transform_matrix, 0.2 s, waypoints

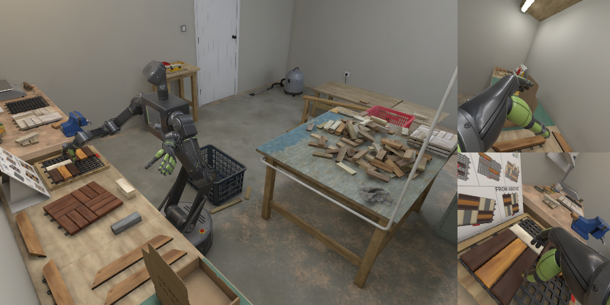R 539 -344 101, 21 -8 -97, 29 -95 15, 60, tips 16 9 124, 24 84 126, 6 84 125, -10 41 66, -21 39 59. L 390 501 414, 92 20 -34, 8 -94 -34, 96, tips 15 12 123, 21 -106 124, 4 -106 125, -13 -107 122, -28 -104 102. Base. Camera 846 1437 1126, -58 -61 -54, -73 68 1
right matrix: 0.933 0.290 0.215 0.539 0.314 -0.946 -0.084 -0.344 0.179 0.146 -0.973 0.101; gripper: 0.060; thumb: 0.016 0.009 0.124; index: 0.024 0.084 0.126; middle: 0.006 0.084 0.125; ring: -0.010 0.041 0.066; little: -0.021 0.039 0.059
left matrix: 0.392 0.078 0.917 0.390 -0.288 -0.936 0.203 0.501 0.874 -0.343 -0.344 0.414; gripper: 0.096; thumb: 0.015 0.012 0.123; index: 0.021 -0.106 0.124; middle: 0.004 -0.106 0.125; ring: -0.013 -0.107 0.122; little: -0.028 -0.104 0.102
base: 0.000 0.000 0.000

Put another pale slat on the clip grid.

right matrix: 0.661 0.683 0.310 0.485 0.699 -0.711 0.077 -0.226 0.273 0.166 -0.948 0.101; thumb: 0.015 0.009 0.124; ring: -0.010 0.041 0.064; little: -0.022 0.039 0.059
left matrix: 0.392 0.074 0.917 0.391 -0.289 -0.937 0.199 0.500 0.874 -0.343 -0.346 0.413
